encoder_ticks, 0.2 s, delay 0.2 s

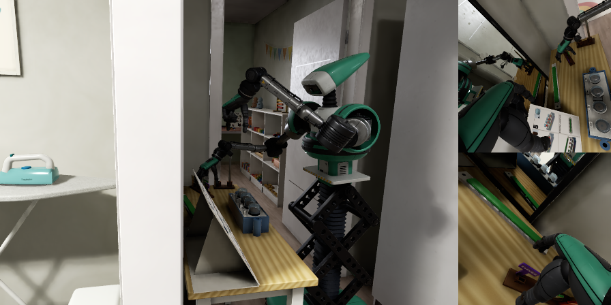R joints 20 49 -17 100 48 -62 7, 528 -310 83, 0 1 -100, 97 22 0, 93, tips 15 -7 124, 24 100 126, 6 101 125, -10 40 66, -22 39 59. L joints 92 46 -54 92 98 -88 -13, 505 147 424, 0 0 -100, -50 87 0, 48, tips 15 -4 124, 15 -90 125, 6 -44 74, -10 -41 66, -22 -40 60. Torso joints 290. Base. Camera 826 1310 549, -24 -95 -18, -97 24 3
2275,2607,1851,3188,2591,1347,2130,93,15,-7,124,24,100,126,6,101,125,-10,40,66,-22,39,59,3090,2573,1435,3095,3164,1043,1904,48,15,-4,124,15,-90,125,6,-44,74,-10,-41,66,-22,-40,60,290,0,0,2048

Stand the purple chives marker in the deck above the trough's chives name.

2267,2601,1847,3179,2584,1363,2126,58,15,11,125,24,81,125,6,81,125,-10,40,65,-21,39,59,3090,2573,1435,3095,3164,1044,1903,48,15,-4,124,15,-90,125,6,-44,74,-10,-41,66,-21,-40,60,290,0,0,2048
